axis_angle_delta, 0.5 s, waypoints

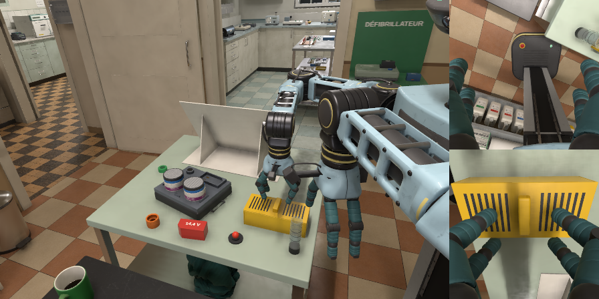R 370 -173 108, -1 0 -100, 92 -40 0, 55, tips 19 -35 131, 19 36 131, -19 36 131, -19 -35 131. L 331 108 248, 0 0 -100, 0 -100 0, 112, tips 19 66 131, 19 -66 131, -19 -66 131, -19 66 131. Base. Camera 519 512 632, 0 -88 -47, -100 3 -5

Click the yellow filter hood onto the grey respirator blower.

right position: 0.0 -0.1 -3.3; rotation: 0.56 -0.82 0.14 0.1; gripper: 1.7; thumb: 0.0 2.0 -0.4; index: 0.0 -2.4 -0.5; middle: 0.0 -2.4 -0.5; ring: 0.0 2.4 -0.5
left position: 0.0 0.0 0.0
base: 0.0 0.0 0.0
